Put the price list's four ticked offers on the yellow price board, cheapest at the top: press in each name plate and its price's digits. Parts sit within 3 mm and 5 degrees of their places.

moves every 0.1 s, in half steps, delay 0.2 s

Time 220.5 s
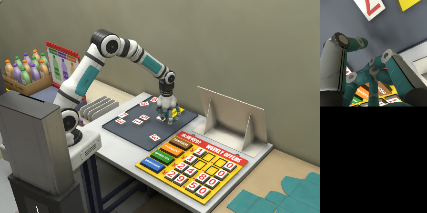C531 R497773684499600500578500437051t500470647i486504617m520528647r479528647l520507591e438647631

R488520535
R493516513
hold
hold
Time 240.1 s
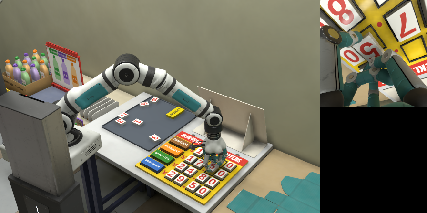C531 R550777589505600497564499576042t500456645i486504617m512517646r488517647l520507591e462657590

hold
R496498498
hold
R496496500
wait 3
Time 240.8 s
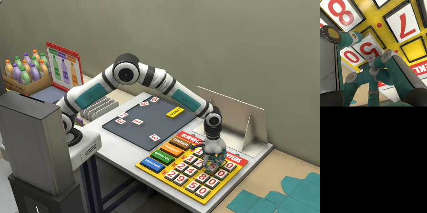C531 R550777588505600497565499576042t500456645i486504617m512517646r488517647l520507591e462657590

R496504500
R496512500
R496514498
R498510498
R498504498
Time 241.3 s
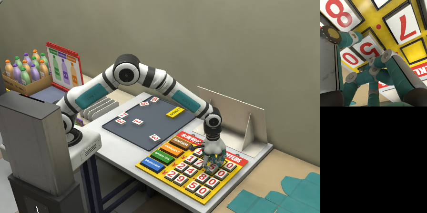C531 R550779589505600497565499576042t500456645i486504617m512517646r488517647l520507591e463658590

R498500500
Rt500499502m500499501r500499499
Rt500499503m500498502r500498499
Rt500499503m501497502r501498498
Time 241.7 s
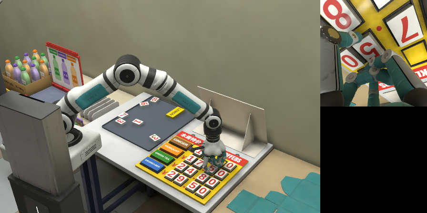C531 R550780588505600497565499576042t500455646i486504617m512517646r488517647l520507591e463659590

Rt500502502m501497503
Rt500493500m507507501r496504499
Rt500491498m507509499r493508500
Rt500490496r493509501
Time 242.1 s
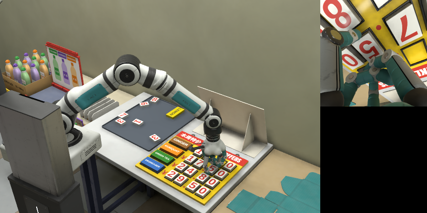C531 R550780589506600497565498576046t500450649i486504617m513517648r487518646l520507591e463658590

Rt500494497m506509498r498503501
Rt500496498m500502499r502499501
Rt500498500m498501501r503497501
Rt500500502m497498501
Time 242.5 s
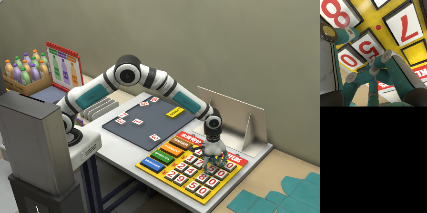C531 R550780589506600497565498576058t500449645i486504617m518525645r483523647l520507591e463659590

Rt500502504m495495501
Rt500503505m495493501
Rt500502505m498497500
Rm501500500
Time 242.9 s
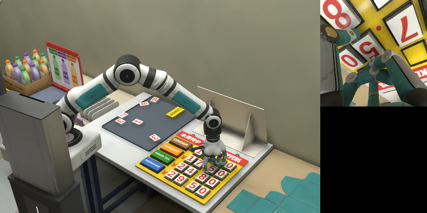C531 R550780588505600497565499576051t500451648i486504617m514521647r485521647l520507591e463659590

R498498500502500498500t500498500m502502499
Rt500495496
Rt500492492
R498486498500500502500t500488491m501501500
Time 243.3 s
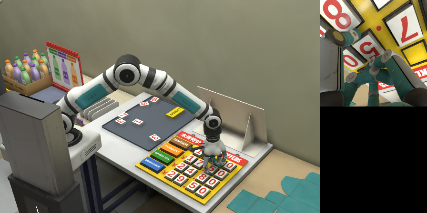C531 R550780589506600498565498576051t500451648i486504617m514521646r485521647l520507591e463658590

R498462498499500508500t500491491
R486458485497500512500t500495496
R468478463497500514500t500505503
R463502458497500510500t500507507
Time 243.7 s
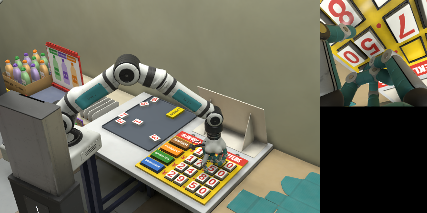C531 R549775588501600497565502576057t500442639i486504617m515522646r485521647l520507591e462657589

R479520476t500507506r500500499
R491532495
R498542500t500503501
R496544498m500501502r498504502
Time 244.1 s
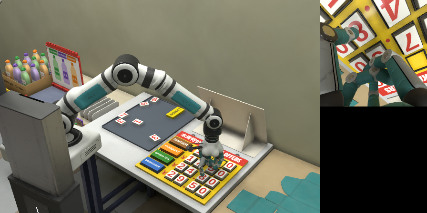C531 R544777582497600496564505576051t500450646i486504617m516520645r486519646l520507591e462657587

R492540497498500504500m500505505r497509505
R491520495t500501501m496506504r497513506
R491486495t500502501m494506504r497515506
R494472497t500501501m494508504r498518506
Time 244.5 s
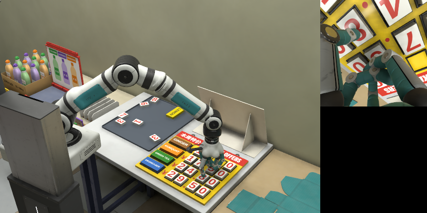C531 R545778583498600497564504576048t500451646i486504617m515519645r485518645l520507591e463658587

R498476500t500499500m499504502r498513504
Rt500499500m503499500r500497499
Rm505496499r501490497
Rr501488497
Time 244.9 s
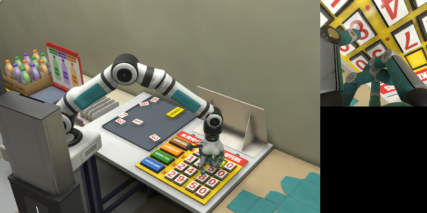C531 R544775582496600496564506576060t500451647i486504617m512525648r483534650l520507591e461656587

Rm502498499r501493498
hold
R498496500
hold
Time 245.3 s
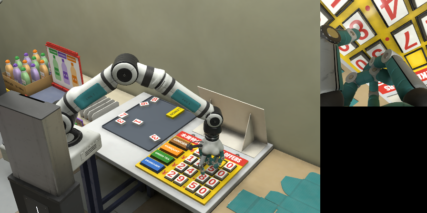C531 R544774582496600496564506576053t500451647i486504617m515522647r484522647l520507591e461656587

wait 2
R480496520500510500500
R458494543500524498500
R442494560500538496500
R433496571500548496500
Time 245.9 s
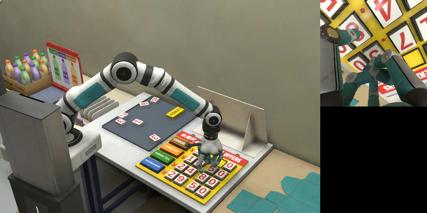C531 R540774586496600496570506571053t500451647i486504617m515522647r484522647l520507591e459653589

R424498580500560498500
R420498583500570498500
R420496583500574496500
R422496583502576496500
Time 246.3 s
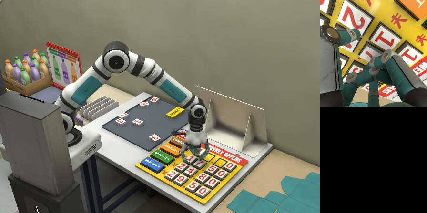C531 R523774605497600497596504528053t500451647i486504617m515522647r484522647l520507591e450645596

R424498580502576498500
R424498578502576498500
R422498581502576498500
R420498583502576498500
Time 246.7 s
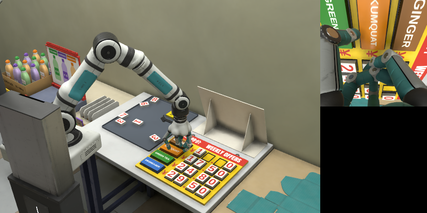C531 R509774621498600498598501480053t500451647i486504617m515522647r484522647l520507591e441638603

R424498580502570498500
R430498576502562498500
R437500567502550500500
R447504554502538500500
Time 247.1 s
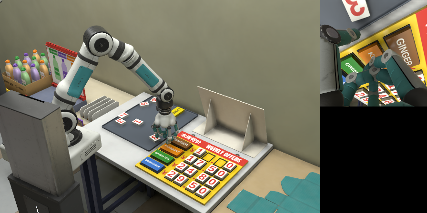C531 R493773639500600499576499435053t500451647i486504617m515522647r484522647l520507591e433634610

R464514536502526500500
R478520522502516500500
R489516509
hold
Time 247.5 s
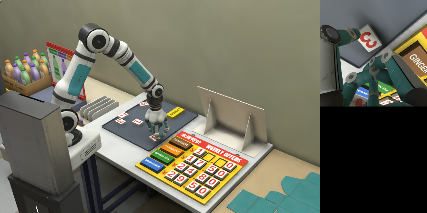C531 R485776648500600499560499420053t500451647i486504617m515522647r484522647l520507591e431635614

hold
hold
hold
hold
R500500498
